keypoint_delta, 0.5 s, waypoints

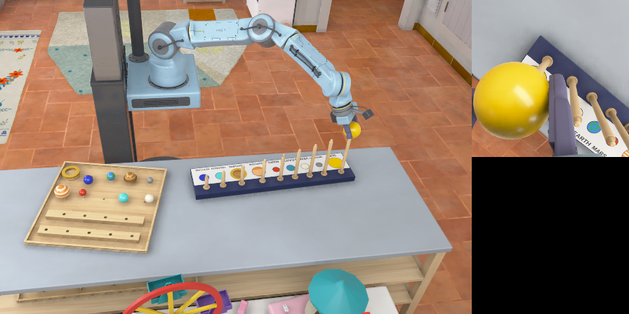R 440 977 1282, 38 90 -19, -47 1 -88, 63. Camera 1199, 3 65 76, 100 -5 0

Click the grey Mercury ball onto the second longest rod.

R499485499501501504496500494
